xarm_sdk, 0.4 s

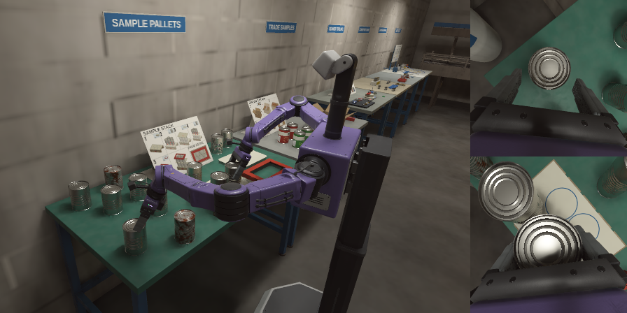R 479 -40 158, 29 34 -89, 76 -65 0, 89. L 604 445 140, 39 22 -90, 50 -86 0, 94. Base. Camera -91 1120 847, 39 -82 -42, -89 -46 6
right.set_servo_cartesian([478.7, -40.5, 158.0, -180.0, -26.7, 49.1])
right.set_gripper_position(806)
left.set_servo_cartesian([603.5, 445.1, 140.0, 179.7, -26.5, 30.4])
left.set_gripper_position(850)
base.move(0.0, 0.0, 0.0)

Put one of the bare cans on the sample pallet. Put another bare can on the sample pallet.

right.set_servo_cartesian([481.3, -29.0, 143.5, -179.8, -26.3, 49.0])
right.set_gripper_position(715)
left.set_servo_cartesian([629.0, 459.5, 81.5, 179.7, -26.5, 30.0])
